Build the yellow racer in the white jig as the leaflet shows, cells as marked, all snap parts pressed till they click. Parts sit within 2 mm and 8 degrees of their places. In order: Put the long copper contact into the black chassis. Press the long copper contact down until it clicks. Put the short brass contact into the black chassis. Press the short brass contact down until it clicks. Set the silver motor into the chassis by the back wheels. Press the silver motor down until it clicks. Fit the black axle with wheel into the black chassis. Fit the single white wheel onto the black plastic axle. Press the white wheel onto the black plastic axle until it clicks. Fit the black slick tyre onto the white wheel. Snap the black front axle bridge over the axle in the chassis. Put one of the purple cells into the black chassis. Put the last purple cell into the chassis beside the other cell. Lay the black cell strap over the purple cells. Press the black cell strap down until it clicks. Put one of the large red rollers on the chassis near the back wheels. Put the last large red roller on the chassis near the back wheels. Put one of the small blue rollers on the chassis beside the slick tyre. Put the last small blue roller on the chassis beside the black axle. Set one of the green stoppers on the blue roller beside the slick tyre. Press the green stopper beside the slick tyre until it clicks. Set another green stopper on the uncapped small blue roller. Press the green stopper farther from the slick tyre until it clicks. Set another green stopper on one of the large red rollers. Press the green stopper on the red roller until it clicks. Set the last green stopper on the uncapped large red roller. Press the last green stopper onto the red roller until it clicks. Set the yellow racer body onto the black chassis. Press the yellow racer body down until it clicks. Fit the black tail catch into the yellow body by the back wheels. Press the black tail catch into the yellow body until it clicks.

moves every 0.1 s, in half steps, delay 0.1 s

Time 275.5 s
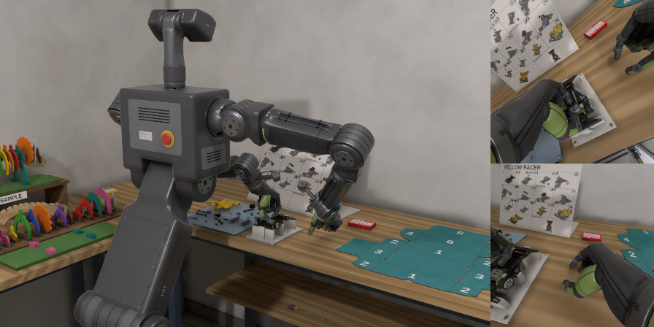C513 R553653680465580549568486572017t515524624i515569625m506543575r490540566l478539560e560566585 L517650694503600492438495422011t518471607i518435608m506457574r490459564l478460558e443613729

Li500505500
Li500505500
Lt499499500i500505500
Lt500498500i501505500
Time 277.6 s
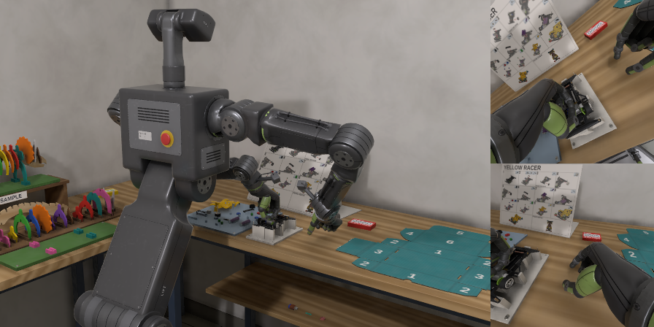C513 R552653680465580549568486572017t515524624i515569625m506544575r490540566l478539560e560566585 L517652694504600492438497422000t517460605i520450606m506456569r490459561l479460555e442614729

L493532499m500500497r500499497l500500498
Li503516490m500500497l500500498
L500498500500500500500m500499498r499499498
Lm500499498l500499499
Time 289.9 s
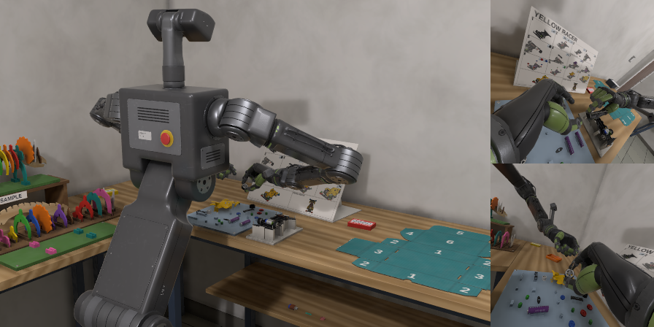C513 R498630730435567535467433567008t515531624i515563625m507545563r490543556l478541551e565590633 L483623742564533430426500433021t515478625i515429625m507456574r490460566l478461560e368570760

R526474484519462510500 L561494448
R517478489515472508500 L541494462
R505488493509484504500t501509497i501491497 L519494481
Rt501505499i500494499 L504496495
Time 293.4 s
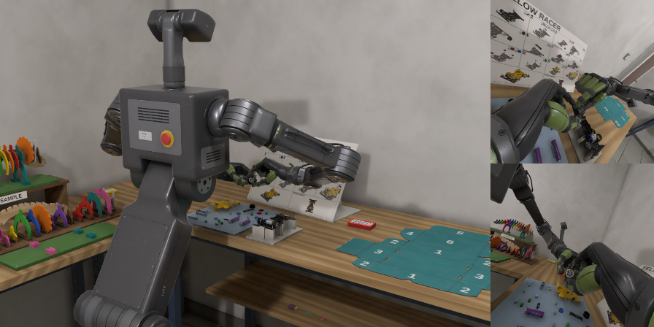C513 R502625727422558525457423547009t514530624i515563626m507544566r490542559l478540554e565590638 L499625728563531429425502434013t515472625i515433626m507456574r490460566l478461560e377596754

Lt500496500i501506500
Lt500498499i501504499
Lt501493498i501509497m500501499r500499498l501500499
Lt501488496i502513495m500500497r500500497l501500497
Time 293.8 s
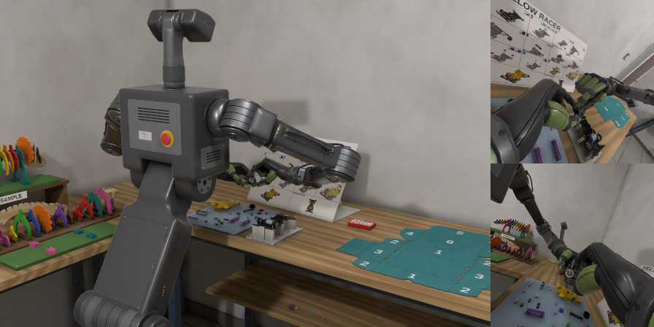C513 R502625727422558525457423547009t514530624i515563626m507544566r490542559l478540554e565590638 L499625728563531429425502434009t515470625i516437626m507456574r490460566l478461560e377596754

Lt501487496i502514495
Rt501505499 Lm500500497r500500497
Lm500500497r500500497l500500498
Lm500500497l501500498
Lm500500497r500500497l501499498
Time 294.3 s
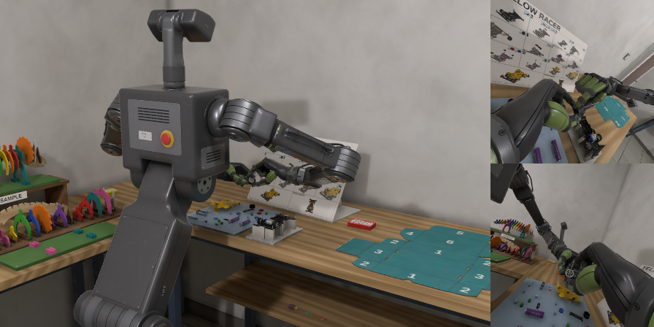C513 R502625727422558525457423547009t515530624i515563626m507544566r490542559l478540554e565590638 L499625728563531429425502434008t515469624i516438625m507456570r490460562l479461556e377596754

Lm500500497l500499498
hold
Lm500500497r500499497l500500498
L497498499
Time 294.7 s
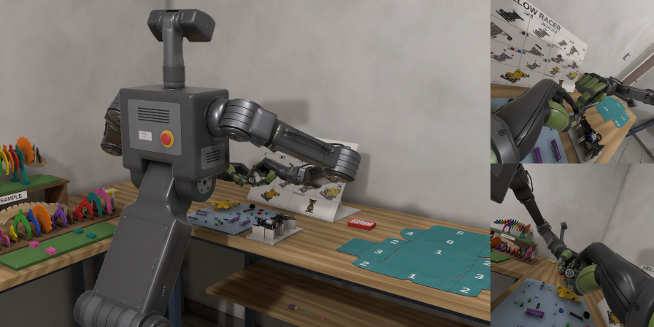C513 R502625727422558525457423547009t515530624i515563626m507544566r490542559l478540554e565590638 L499625728563531429425502434008t515469624i516438625m507456566r490460559l479460554e377596754

Lm500500497l500499498
hold
Lm500499498r499499499
hold
hold
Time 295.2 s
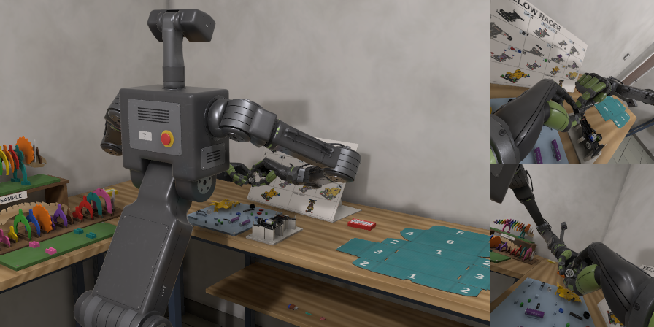C513 R502625727422558525457423547008t515531624i515564626m507544566r490542559l478540554e565590638 L499625728563531429425502434008t515469624i516438625m507455563r490459557l478459551e377596754

Rt500502500i500497499 Lr500498499
Rt501500500i500499500
Rt500498500i500502500
Rt500496500i500504500
Rt500489500i500511500m500500502r500500502l500500501
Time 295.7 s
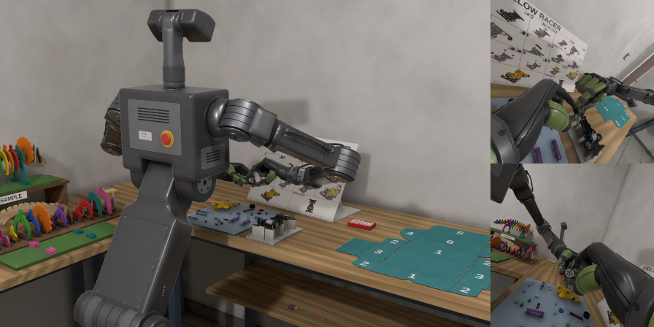C513 R502625727422558525457423547010t515530624i515565626m507544567r490542559l478540554e565590638 L499625728563531429425502434008t515469624i516438625m507455562r490457556l478459551e377596754

Rt500491500r500498503l501499503
Ri500506500r500499505l501498503
Rm499499505r500499504l501499503
Rr500500502l500500502
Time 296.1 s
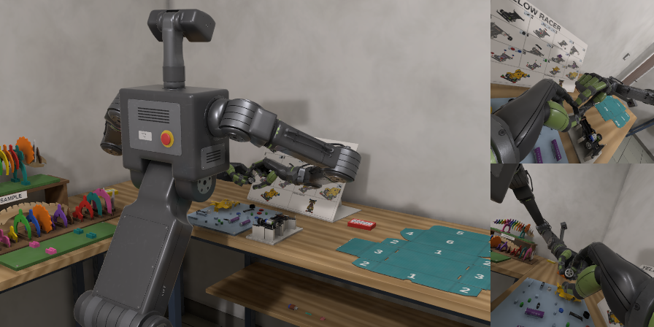C513 R502625727422558525457423547025t515520624i515575626m507544568r490540562l479539557e565590638 L499625728563531429425502434008t515470624i516438625m507455562r490457556l478459551e377596754

Rm500499505r500500502
R500496496m500500502l500500502
R503492494l500500501 Lt502487496i501512496
R510486488
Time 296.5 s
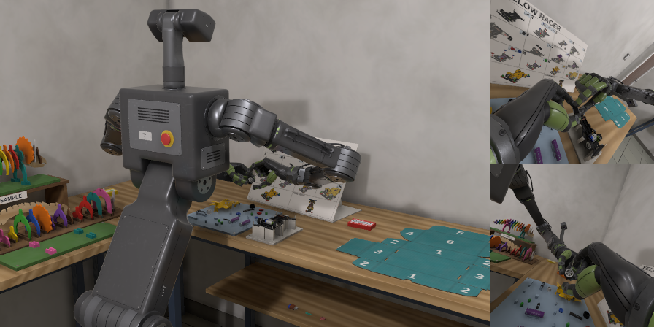C513 R502625727422558525457423547024t515520624i515575626m506543574r490540565l479539559e565590638 L499625728563531429425502434008t515470624i516438625m507455562r490457556l478459551e377596754

R515478481
R524468472
R531458464
R532456463
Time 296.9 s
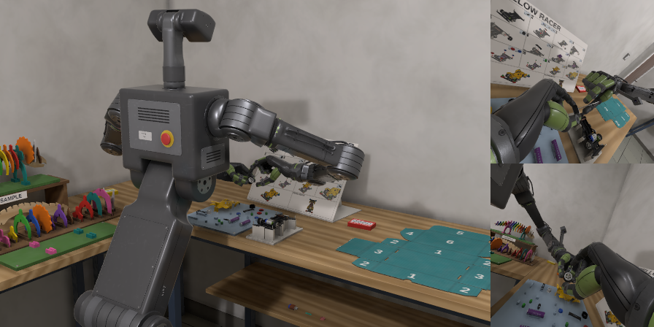C513 R506620723422558525457423547025t515519624i515575626m506543574r490540566l478539559e567587633 L499625728563531429425502434008t516469624i515438625m507455562r490457556l478459551e377596754

R527464470
R517476480
L497498499
R499498498
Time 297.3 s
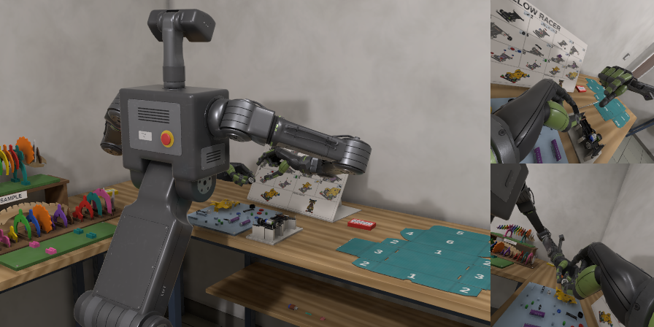C513 R512613716423558525457423547025t515519624i515575626m506543574r490540566l478539559e569582626 L499625728563531429425502434008t516469624i515438625m507455562r490457556l478459551e377596754

hold
hold
hold
Rt501505500i500493499 L485492515509498504500
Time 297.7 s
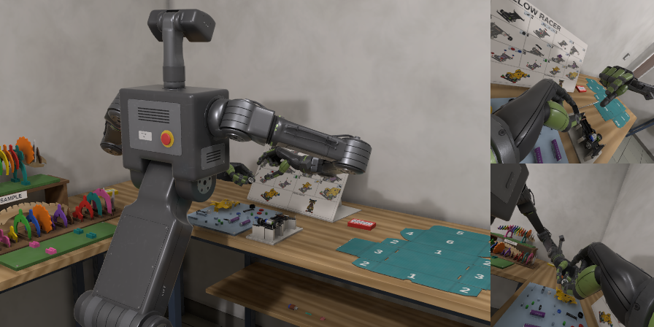C513 R512613716422558525457423547025t515519624i515575626m506543574r490540566l478539559e569582626 L499625728563531429425502434008t516469624i515438625m507455562r490457556l478459551e377596754

R496498500499500498500 L469484536520494508500
R482500509495504491500t500505500i500494500 L451476557529492512500
R463506520492510484500t500501500i500499500 L440470570538490516500
R439526534486516473500t500505499i500495499m500500499r500500499l500500499 L435468579542488519500
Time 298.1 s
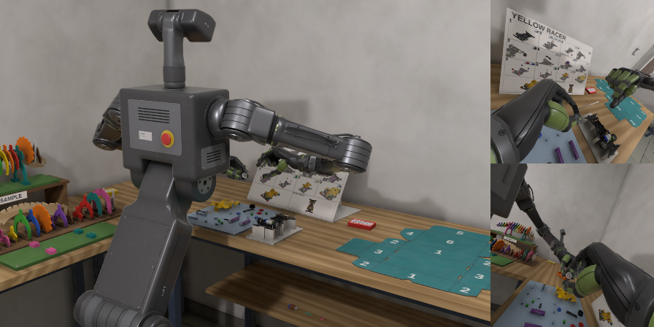C513 R510614718426562525455426550017t515524624i515569625m506543574r490540566l478539559e569581626 L492622738564547439428509431008t516469624i515438625m507455562r490457556l478459551e370591753

R420546549479522464500t500501500i500498500m500500501r499500500l501500500 L435470579542488519500
R410554556477526460500t500505499i500494499m500500499r500500499l501500499 L435468582543488518500
R408556557479526459500t500501500i500499500m500500501r500500501l500500501 L436470581542488516500
R413554553480524461500t500499500i500502500 L440472575541488517500
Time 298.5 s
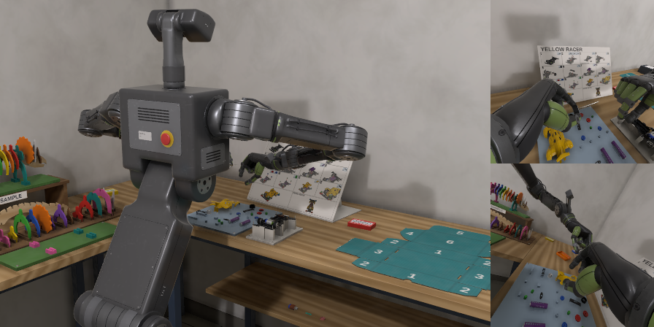C513 R493625729448582524448448568011t515528624i515565625m506543573r490540565l479539559e570575639 L478616757560572465432522430008t516469624i515438625m507455562r490457556l478459551e358579751

R419552552480524461500l500500501 L443474568538490516500
R421556551479524459500e386406678 L453476556532492513500
R421558553479526457500e361446652 L464482544523492510500
R418562550477526456500e338470635 L481488524515496508500
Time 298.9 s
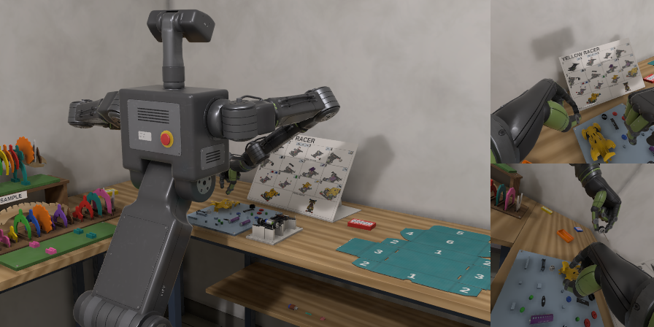C513 R475638741477596516450475583014t515526624i516568625m506543574r490540566l479539560e555553678 L466612773554584490435534432008t516469624i515438625m507455562r490457556l478459551e350570747

R417562553478524458500e329490608
R436560538484516470500e382534564 L502498499
R466558513491508487500e455566521
R492536502e498558501
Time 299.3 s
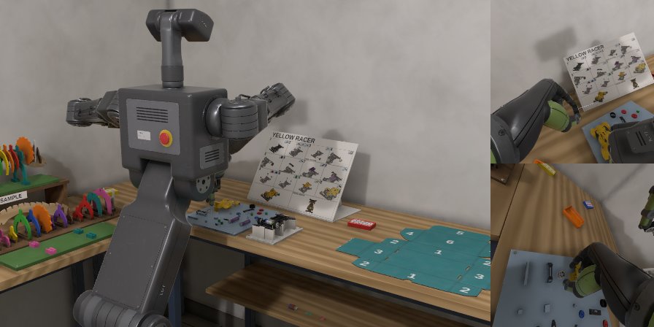C513 R461652750505600502460500592015t515526624i516568625m506543574r490540566l479539560e523553701 L464612775552585494435535433008t516469624i515438625m507455562r490457556l478459551e350569747

R500516496e509538495
R501500497
L496496497
hold
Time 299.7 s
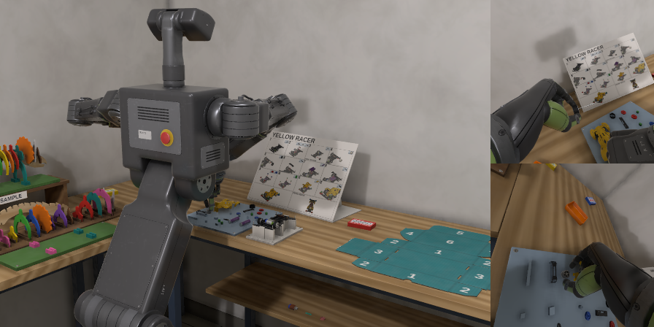C513 R461656750505600502461500592015t515526624i516568625m506543574r490540566l479539560e524561700 L465612775552585494435535433008t516469624i515438625m507455562r490457556l478459551e350569747

hold
hold
hold
L504498495t500488496i502513496
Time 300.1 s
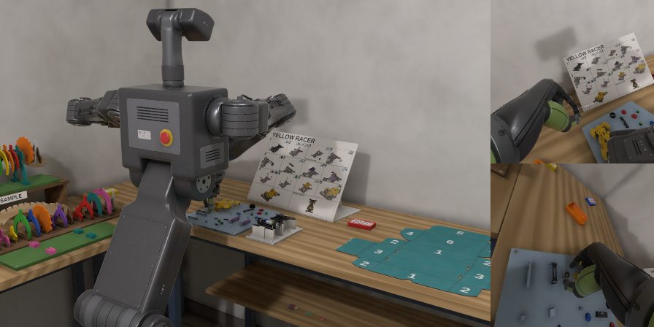C513 R461656751505600502461500592015t515526624i516568625m506543574r490540566l479539560e524561701 L464612775552585494435535433008t516469624i515438625m507455562r490457556l478459551e349568747

R503496496 L504498495
hold
hold
R501498497
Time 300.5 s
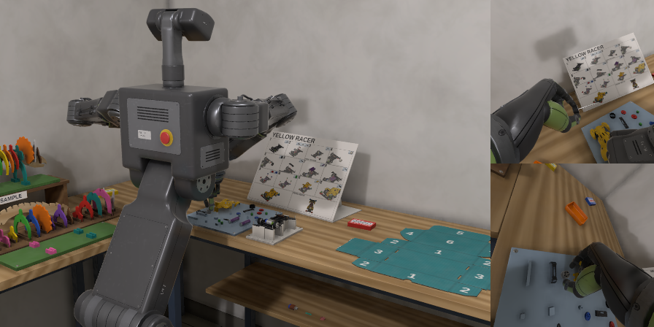C513 R461656750505600502461500592015t515526624i516568625m506543574r490540566l479539560e524561700 L465612775552585494435535433008t515469624i515438625m507455562r490457556l478459551e350569747

L502498495
R502500499e507514496
R502502499503502501500e511520494
R503506496e508524494
R501506497500500500500e506522495
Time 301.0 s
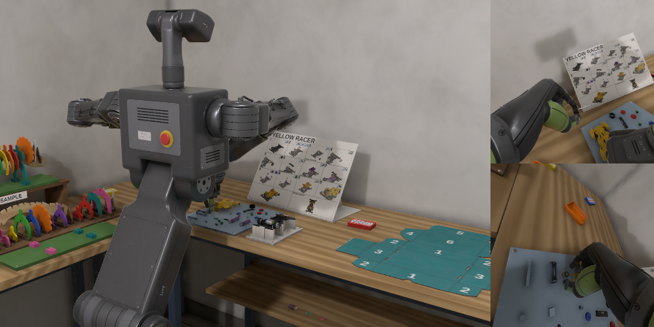C513 R461657751504600503461499592015t515526624i516568625m506543574r490540566l479539560e526563700 L465612775552585494435535433008t515469624i515438625m507455562r490457556l478459551e350569747

R500508500e504522495
R501508497e504522495
R501502497e504516495
R501502497e504516495 L501496497
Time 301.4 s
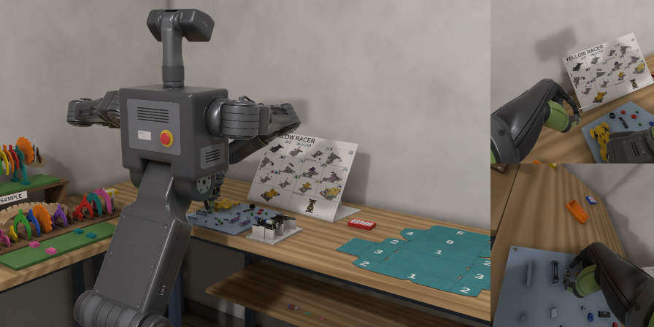C513 R461658751504600502461500592015t515526624i516568625m506543574r490540566l479539560e527568698 L465612775552585494435535433008t515469624i515438625m507455562r490457556l478459551e350569747

R501504497e503516496
R501502497e505520493
R499502498e503518494
R501504497e502520495
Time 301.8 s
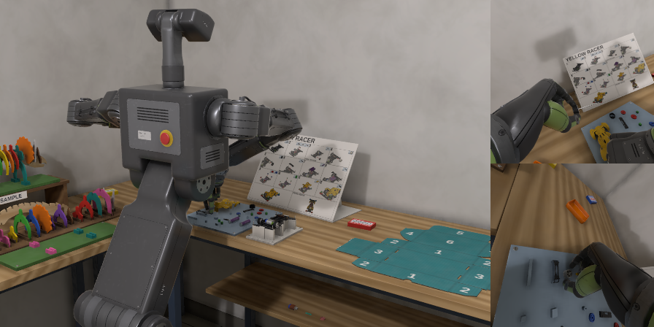C513 R461659751504600502461500592015t515526624i516568625m506543574r490540566l479539560e529572697 L465612775552585494435535433008t515469624i515438625m507455562r490457556l478459551e350569747

R501502497e505520493
R500502496e503516494 Lt502488497
R501498497i499500501e498498501
Re496492505
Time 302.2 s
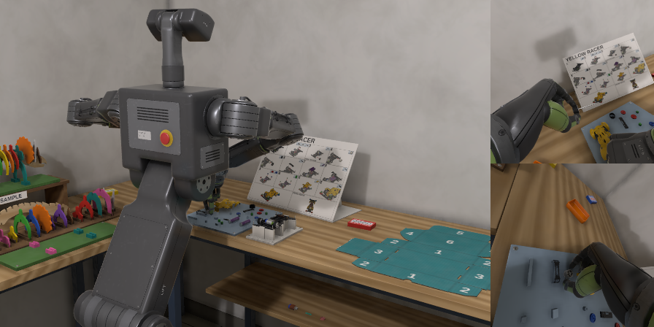C513 R461660751504600502461499592015t515526624i515568625m506543574r490540566l479539560e530575695 L465612775552585494435535433008t515470624i515438625m507455562r490457556l478459551e350569747

hold
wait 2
Ri500501500
Rt500504501i500493500
hold
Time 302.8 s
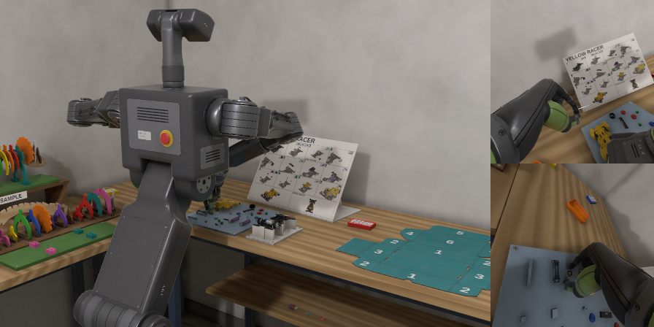C513 R462659751504600502461500592014t515526624i515567626m506543574r490540566l479539560e530574696 L465612775552585494435535433009t516470624i515438625m507455562r490457556l478459551e350569747

R500498496t500504500e501510497
Rt500506499i501491499e503514494
Rt500506500i501493500
Rt500501500i501497499
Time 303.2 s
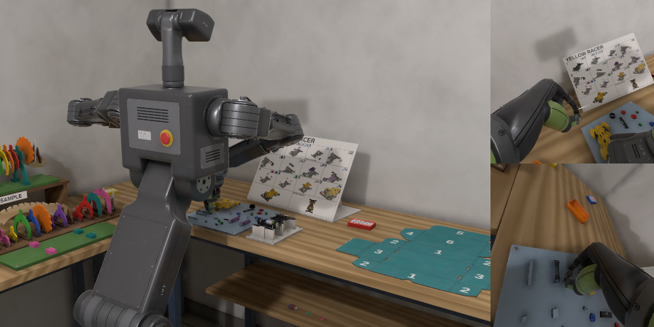C513 R461659751504600502461500592006t515530624i515560626m506543574r490540566l479539560e530576695 L465612775552585494435535433009t516470624i515438625m507455562r490457556l478459551e350569747

Rt500506498i501493497m500500499r500500499l500500499
Rt501512496i502489495m500500497r500500497l501500497
Rt501514495i502487495
Ri502488496m500500497r500500497
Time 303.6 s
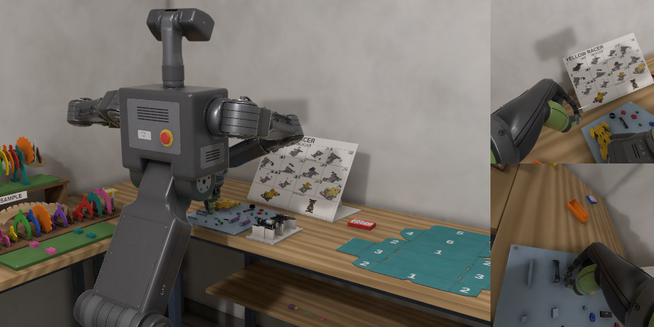C513 R462660751505600502461500592005t515531624i516558625m506543572r490540565l479539558e530576695 L465612775552585494435535433009t516470624i515438625m507455562r490457556l478459551e350569747

Rt501510497i501491497m500500497r500500497l501500497
Rt501506499i501494499m500500497
Rm500500497r500500497
Rm500500497l500501498
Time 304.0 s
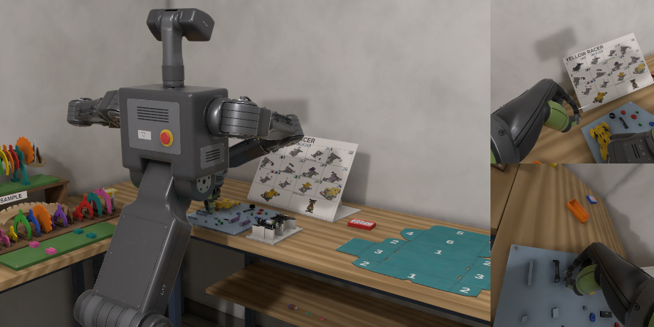C513 R461659751504600502461500592006t515530624i516558626m506544569r490540561l479539555e530576695 L465612775552585494435535433009t516470624i515438625m507455562r490457556l478459551e350569747

Ri501494498r500501498
hold
hold
R499500498
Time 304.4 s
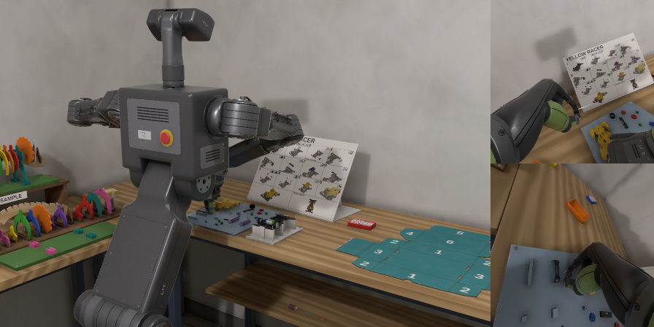C513 R462659751504600502461500592006t515530624i516558626m506544567r490541559l479540553e530576695 L465612775552585494435535433009t516470624i515438625m507455562r490457556l478459551e350569747

hold
Rt502508498m500501499r499501499l500501500
hold
hold
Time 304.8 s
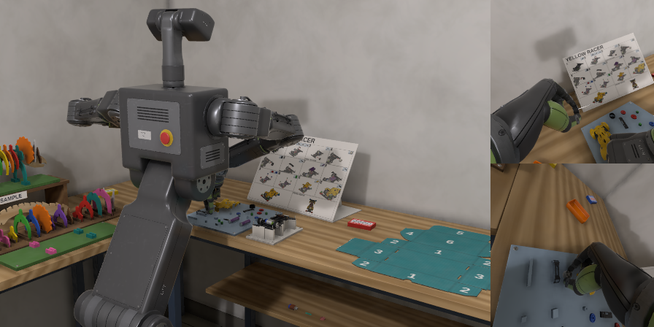C513 R461659751505600502461500592006t515530625i516558626m506544566r490541559l479541553e530576695 L465612775552585494435535433009t516470624i515438625m507455562r490457556l478459551e350569747

R501488497t501512497i501490497m500500499r500501499l500500499 Lt502484495i503516495
R503474496t501515496i502488496m500500498r500501498e508494498 Lt502483495
R513454491500506500500t501509498i501493498l500500498e524492490
R529442478501512502500 Li502516494
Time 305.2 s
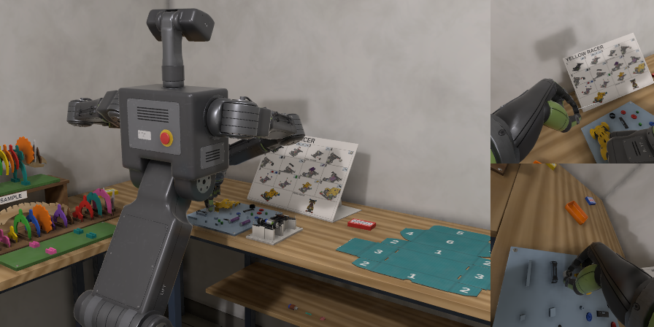C513 R462656750505600502462500592005t516531624i516559626m506545565r490542557l478541552e531575695 L465612775552585494435535433008t516469624i516438625m507455562r490457556l478459551e350569747

R560454459500524504500i501491497m500500499r500501499
R587474445500536504500t501511497i502489496 L503500494
R600488436500542504500t501513496i502488495l500501500e574508434 L517512477503500496500
R599490434500542504500t501515495i502486495e569504430 L533526455504498495500
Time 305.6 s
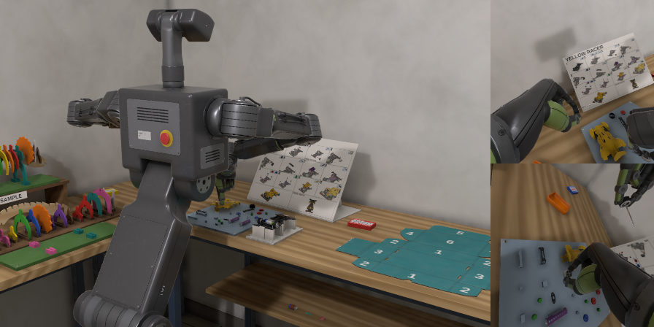C513 R476648741502600502482498598006t516531624i516558626m506545564r490543556l478541551e544574686 L466612774552585494435536433008t516469624i515438625m507455562r490457556l478459551e350569747

R599492434500542504500t501516495i502485495m500500499e566500424 L551540433507498492500
R597492435500542504500t502517494i503483494e561502418 L563548417509498486500
R599492434500542504500e555500412 L568552410510498485500
R597492435500540504500r500500499e549496409 L571552411510496485500
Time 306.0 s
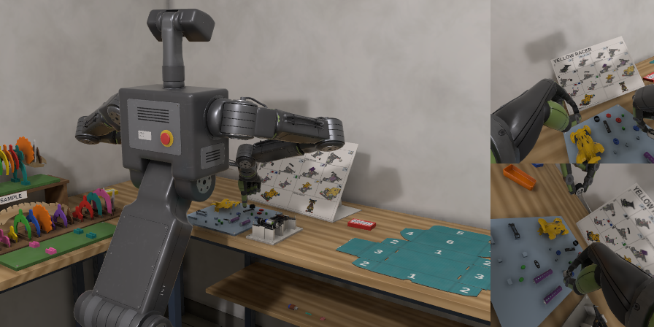C513 R498646727499600503515498599005t516532624i516559626m507545563r490543556l478542551e559575669 L477622759559581499439543434008t516469624i515438625m507455562r490457556l478459551e356584747

R599492434500540504500e541492406 L571552411510496485500
R599492434500542504500e536488402 L568554410511498487500
R597492435500542504500e528486402 L568554410511498487500
R597492435500542504500t501514496i502485494e522484396 L570554409510498485500
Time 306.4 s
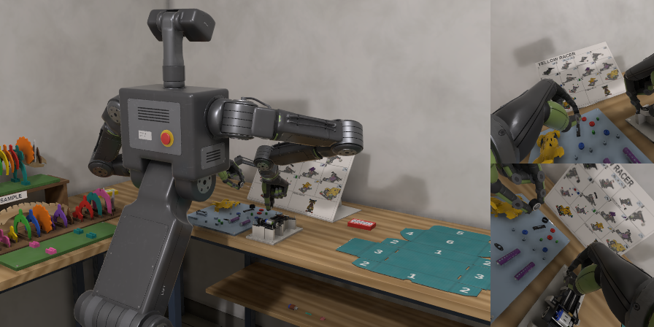C513 R520644713496600504545498589005t516532624i516559626m507545563r490543556l478542551e569573647 L493633740567574506445555436008t516469624i515438625m507455562r490457556l478459551e370611737

R595492436500540504500t501512496i502486495e514480398 L569552412510498485500
R588496440502538504500t501507498i502492497e507480406 L565554416510498488500
R567510456501528502500 L544554441507498492500
R541520474500518500500i501492498 L521548471
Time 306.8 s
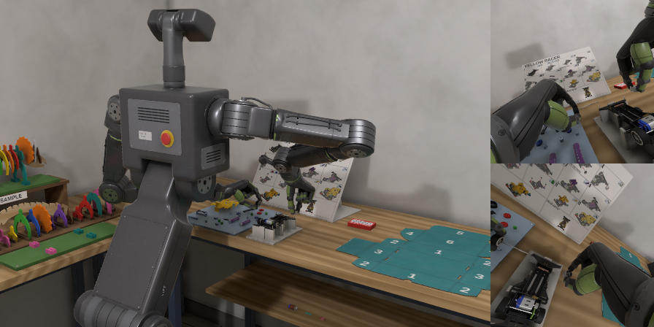C513 R541644700494600507569499572006t516531624i516558626m507545563r490543556l478542551e572569624 L508645722574566512452564439008t516469624i515438625m507455562r490457556l478459551e384629716

R515514490m500500501r500500501 L505530493501500497500
R502502499
hold
hold
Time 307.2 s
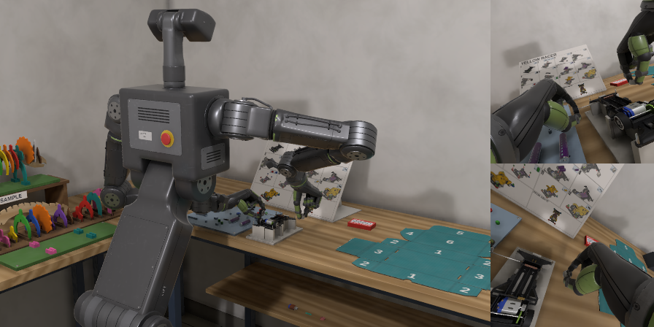C513 R544646697494600507573499569006t516531624i516559626m507545563r490543557l478542551e572569619 L510651720575565513454565440008t516469624i515438625m507455562r490457556l478459551e386632709

hold
hold
hold
R496498502 L496498502
R495498503 L493496504
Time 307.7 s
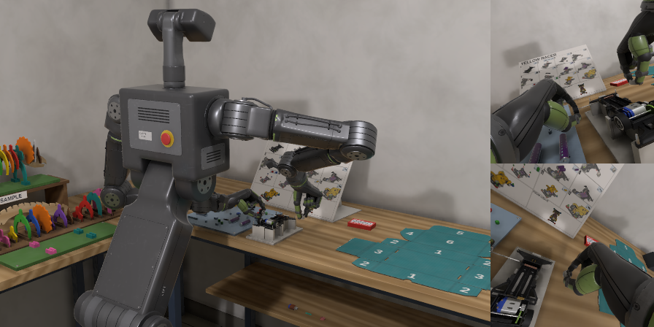C513 R544647697494600507573499569006t516531624i516559626m507545563r490543557l478542551e572569619 L510651720575565513454565440008t516469624i515438625m507455562r490457556l478459551e386632709

R495498503 L493496504
hold
hold
hold
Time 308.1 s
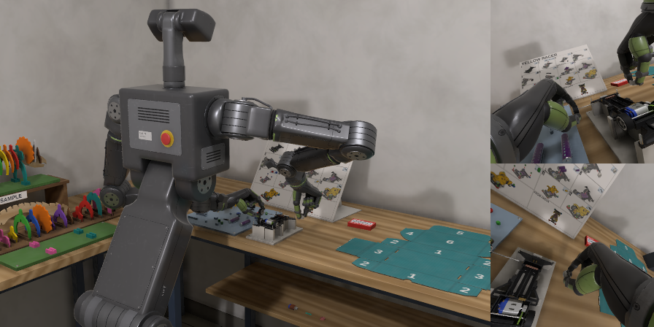C513 R544647698494600507573499569006t516531624i516559626m507545563r490543557l478542551e572570620 L509650720575565513454565440008t516469624i515438625m507455562r490457556l478459551e386632709

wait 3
L500498500
L505498497502502499500
L507498496502504499500
L504498495
hold
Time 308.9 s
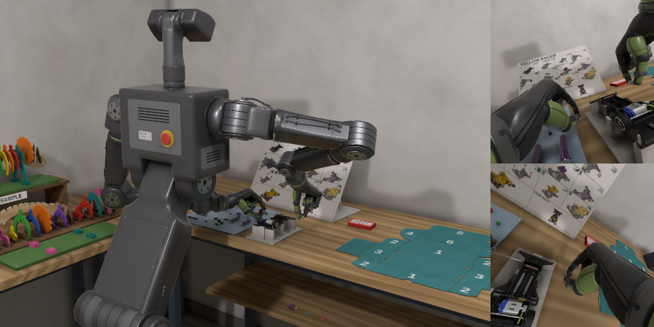C513 R544647698494600507573499569006t516531624i516559626m507545563r490543557l478542551e572570620 L510650720575565512453565441008t516469624i515438625m507455562r490457556l478459551e387632710

L499498498t501483495
L499498498
L501498497
L501498497
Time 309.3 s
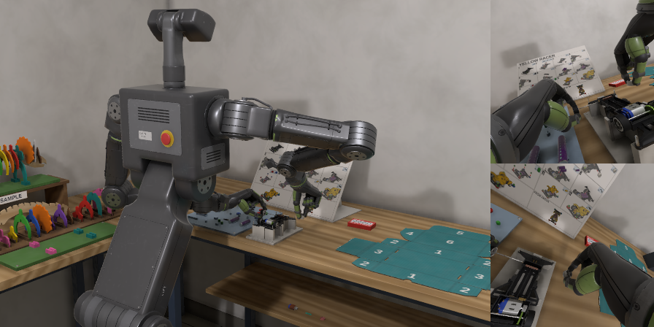C513 R544647698494600507573499569006t516531624i516559626m507545563r490543557l478542551e572570620 L511650720575565512453565441008t516469624i515438625m507455562r490457556l478459551e387632709

hold
L501498497
L503498494
L497498499
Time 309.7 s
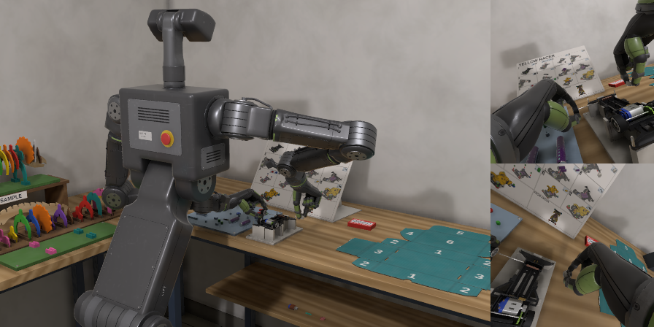C513 R544647698494600507573499569006t516531624i516559626m507545563r490543557l478542551e572570620 L512650719575565512453565441008t515469624i515438625m507455562r490457556l478459551e388632709

hold
hold
hold
Rt500507499i502491497l501499500
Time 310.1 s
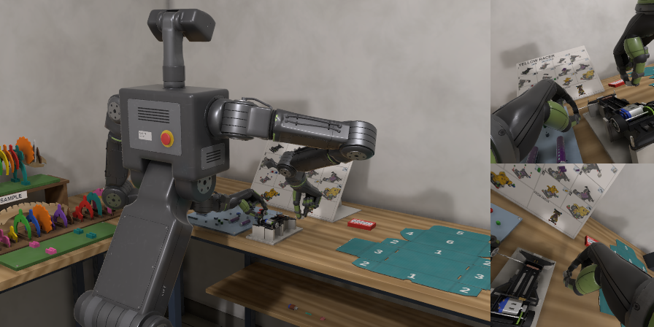C513 R544647698494600507573499569006t516531624i516559626m507545563r490543557l478542551e572570620 L512650719575565512453565441008t515469624i515438625m507455562r490457556l478459551e388632709

hold
hold
L496498500
Rt501509497 L496498502499500498500
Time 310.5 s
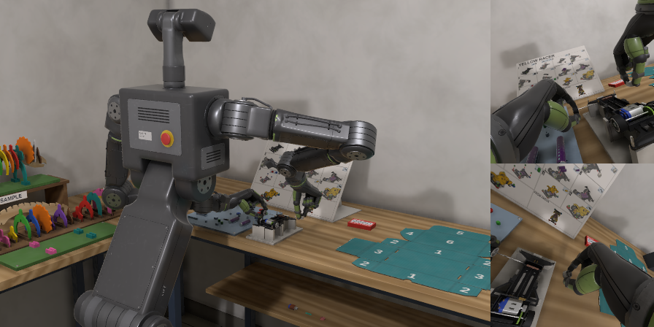C513 R544647698494600507573499569006t515530625i517558626m507545564r490543557l478541551e572570620 L512650719575565512453565441008t515469624i515438625m507455562r490457556l478459551e388632709

L497498504499502498500
L499498503498502496500
L499498503
L500498500
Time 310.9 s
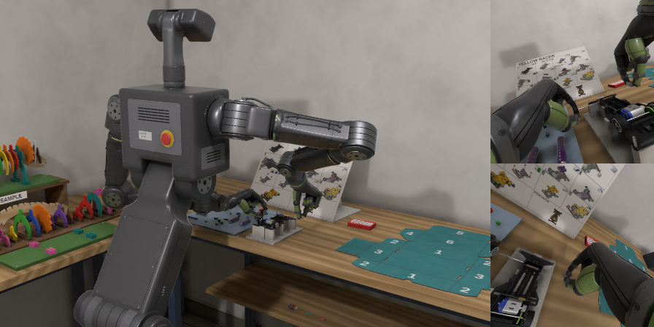C513 R544647698494600507573499569006t515530624i517558626m507545564r490543557l478541551e572570620 L512650720576564511453566441008t515469624i515438625m507455562r490457556l478459551e387632709

L500498500500502500500
L501498497
L501498497500500500500
L497498499
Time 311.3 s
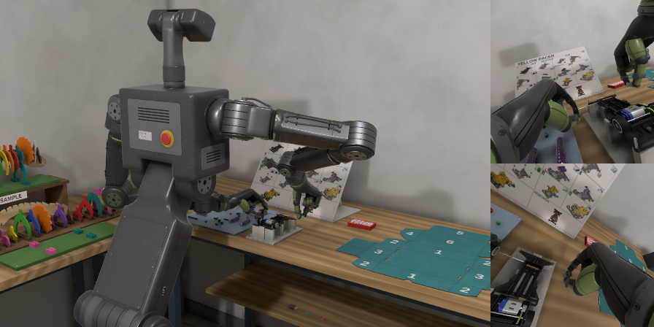C513 R544647698494600507573499569006t515530624i517558626m507545564r490543557l478541551e572570620 L512650720576564510453565441008t515469624i515438625m507455562r490457556l478459551e387632710

hold
hold
hold
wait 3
Rt502509498i500492497 L497498499
